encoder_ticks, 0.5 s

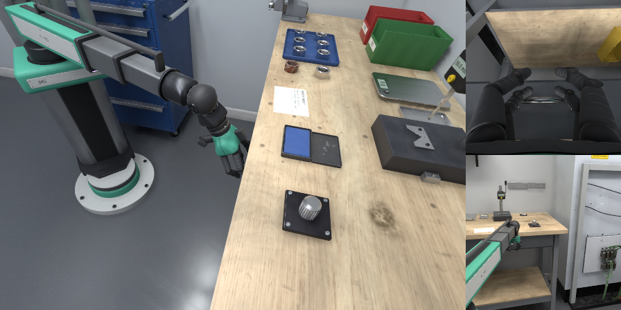R joints -24 125 128 12 -62 -115, 809 379 30, 35 35 -87, -71 71 0, 37, tips 18 -27 147, 18 26 147, -18 26 147, -18 -27 147. Torso joints 660. Camera 1158 79 571, -55 40 -73, 54 84 6
1781,125,128,2184,1340,745,37,18,-27,147,18,26,147,-18,26,147,-18,-27,147,660

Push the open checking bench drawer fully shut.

1804,93,95,2195,1334,720,126,18,-72,147,18,73,147,-18,74,147,-18,-73,147,660
